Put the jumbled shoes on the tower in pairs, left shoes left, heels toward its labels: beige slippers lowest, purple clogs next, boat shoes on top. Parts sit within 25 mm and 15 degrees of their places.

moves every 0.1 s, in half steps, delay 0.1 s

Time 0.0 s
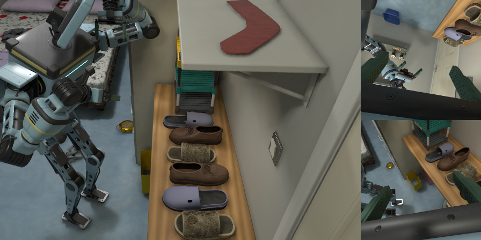C540 R436676495534558574593489466110e366701441 L428663586506565424599502510110e465681666

hold
B501499500
B503495501
B506490501
B509485501
B511481502
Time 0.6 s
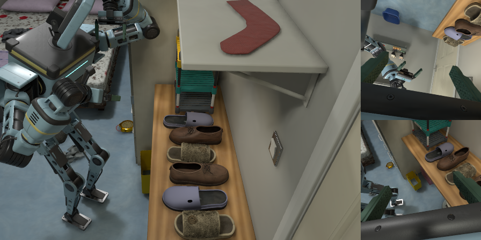C540 R437676492534559574593488466110e368701437 L428663583506564424599502510110e466681662

B514477503
B516474503
B518470503
B520467503
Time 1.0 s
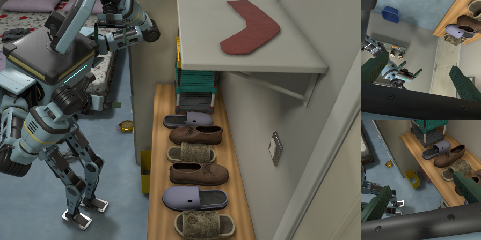C540 R439676481533558574594488467110e371701424 L430663572507564424599502511110e467681650

B521465504
B522464504
B523463504
B523463504
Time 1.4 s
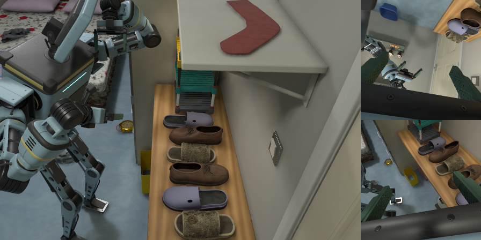C540 R444676464532558574594488468110e376701406 L433663555508564424599502512110e469681633

B523463504
B522464504
B521466504
B519468504
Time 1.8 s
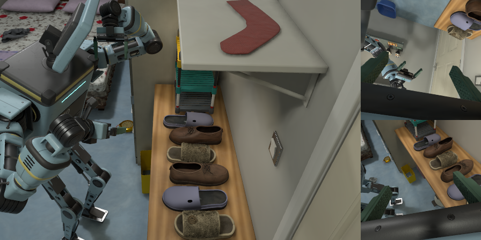C540 R448676446531558575595489469110e381701389 L437663537509565424599502513110e472681616

B518471503
B516474503
B514477503
B511481502
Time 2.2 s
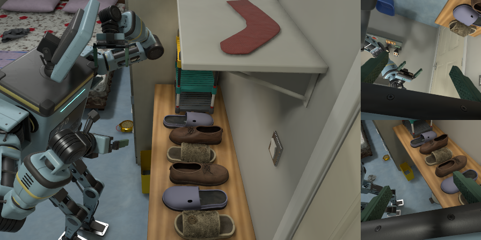C540 R452676433531558575595489470110e385701376 L440663524509565424599502514110e474681604

B508486501
B505491501
B503496501
B504497500
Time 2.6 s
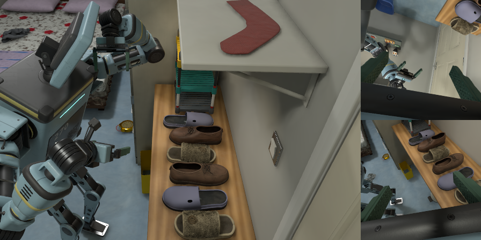C540 R454676427530558575595489471110e387701371 L441663517510565424599502515110e474681599

B510494500
B519488501
B528481502
B536475503
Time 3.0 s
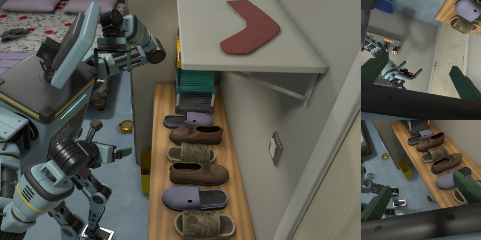C540 R457676423530559575595488471110e393701364 L444663514510564424599502515110e480681593

B543471503
B547468503
B550466504
B552465504
